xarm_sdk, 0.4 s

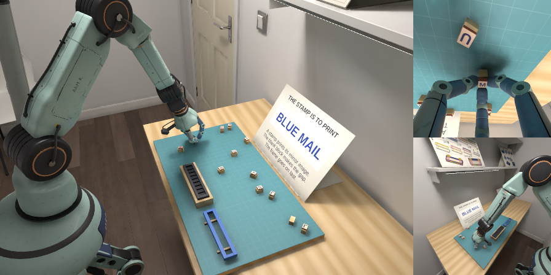R 444 217 45, 34 5 -94, 34 92 17, 11, tips 0 -15 146, 12 9 146, -10 6 144. Base. Camera 169 -698 755, 26 76 -60, 94 -35 -3
arm.set_servo_cartesian([443.6, 216.8, 44.6, 169.6, 17.6, 156.5])
arm.set_gripper_position(67)
arm.move_thumb(0.0, -14.5, 146.4)
arm.move_index(12.2, 8.8, 146.3)
arm.move_middle(-9.7, 5.6, 144.4)
base.move(0.0, 0.0, 0.0)

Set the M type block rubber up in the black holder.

arm.set_servo_cartesian([443.7, 216.6, 63.7, 169.6, 17.6, 156.5])
arm.set_gripper_position(0)
arm.move_thumb(0.0, -10.8, 145.1)
arm.move_index(8.0, 4.7, 144.0)
arm.move_middle(-7.1, 4.4, 143.3)
